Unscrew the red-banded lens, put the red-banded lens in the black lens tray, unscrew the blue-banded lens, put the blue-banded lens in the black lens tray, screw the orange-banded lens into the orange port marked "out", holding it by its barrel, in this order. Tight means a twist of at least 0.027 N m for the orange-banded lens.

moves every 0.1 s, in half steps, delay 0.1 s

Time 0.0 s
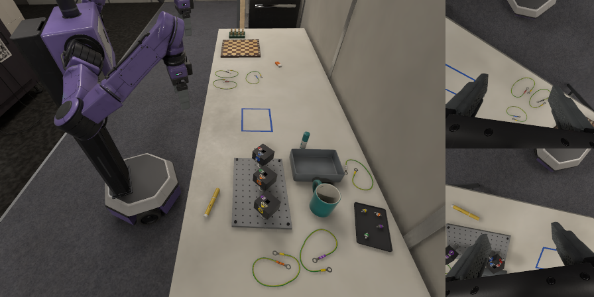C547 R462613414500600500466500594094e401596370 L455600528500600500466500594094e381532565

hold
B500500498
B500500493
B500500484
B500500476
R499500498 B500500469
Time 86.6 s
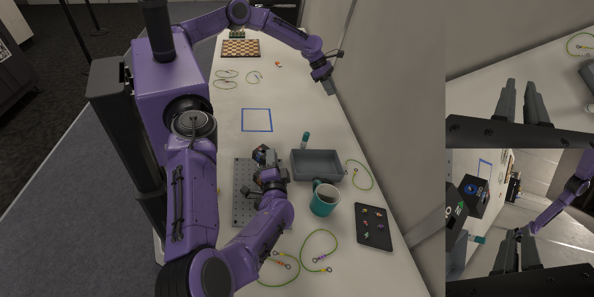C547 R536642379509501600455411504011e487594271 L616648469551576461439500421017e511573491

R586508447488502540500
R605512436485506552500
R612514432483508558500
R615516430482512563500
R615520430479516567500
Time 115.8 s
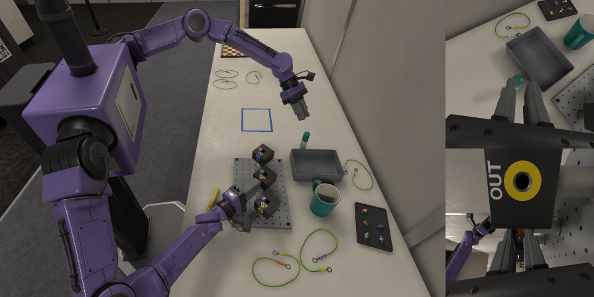C547 R525667366575500566520596478017e441628269 L576648428544576452426500433017e475574468

R500500500398500408500
R500500500398500408500
R500500500396500407500
R500500500395500409500
R500500500395500409500
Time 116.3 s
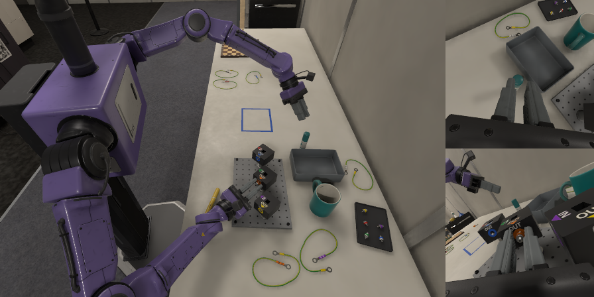C547 R525667366575500566565523427017e440628269 L576648428544576452426500433017e475574468

R500498500398500408500e496504501
R500498500398498408500
R500500500398498408500
R498500500397500410500
R498500500397500410500
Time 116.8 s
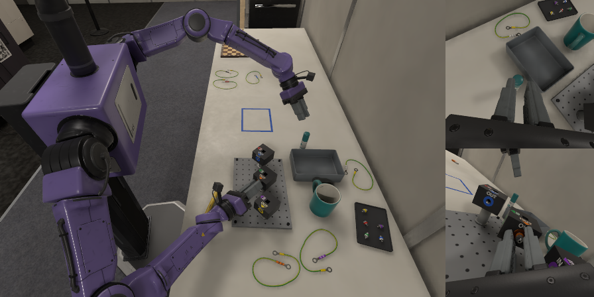C547 R525667366575500567545427449017e440629269 L576648428544576452426500433017e475574468

R498500500398500408500e491506502
R500500500396500407500
R500500500396500407500
R500500502416500425500
R500500500450500454500
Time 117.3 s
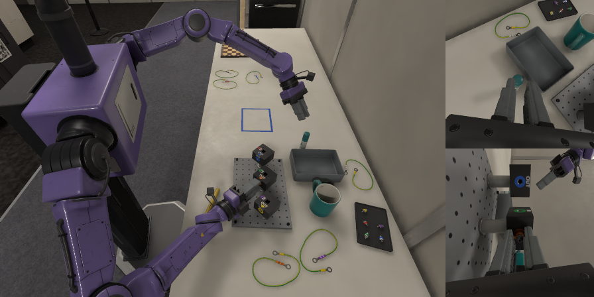C547 R525667365575500566481404521017e439629269 L576648428544576452426500433017e475574468

R500500500
hold
hold
hold
R500500500500500500491
hold
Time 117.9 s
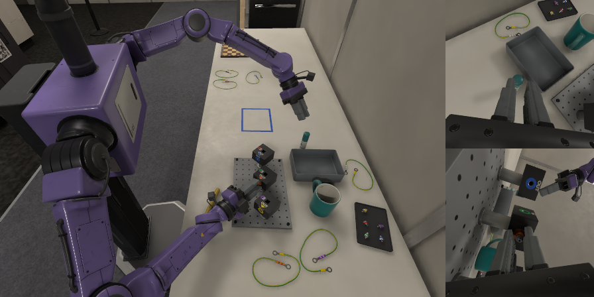C547 R525667365575500566468412535017e438630269 L576648428544576452426500433017e475574468

hold
hold
R500500500518500517500
R500500500552500546500
R500500502582500575500
R500500502598500587500
